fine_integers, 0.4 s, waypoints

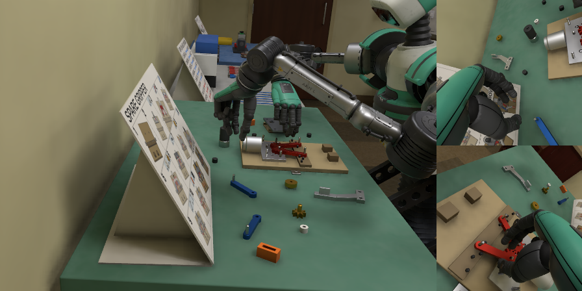R 397 14 69, 0 -2 -100, -22 97 -2, 22, tips 15 29 124, 24 65 125, 6 65 125, -10 41 66, -22 39 60. L 553 244 132, 0 -1 -100, -49 87 -1, 26, tips 15 -26 124, 24 -68 126, 6 -67 125, -10 -40 66, -21 -39 60. Base. Camera 606 1195 446, -1 -94 -35, -100 -1 5
39701,1378,6944,-3508,31215,-246,2158,1456,2855,12445,2375,6478,12525,641,6548,12549,-1033,4052,6623,-2165,3863,5977,55275,24386,13198,7975,-30345,118,2629,1459,-2611,12385,2396,-6780,12564,595,-6700,12509,-993,-4016,6593,-2142,-3924,5979,0,0,0

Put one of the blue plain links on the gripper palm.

43157,-2679,11630,4126,31083,-166,2176,1454,2817,12439,2378,6475,12522,639,6559,12503,-1037,4059,6629,-2139,3856,5982,55262,24331,13217,7976,-30350,108,2659,1472,-2587,12389,2327,-6709,12492,593,-6720,12516,-1001,-4028,6543,-2116,-3926,5987,4,-12,0
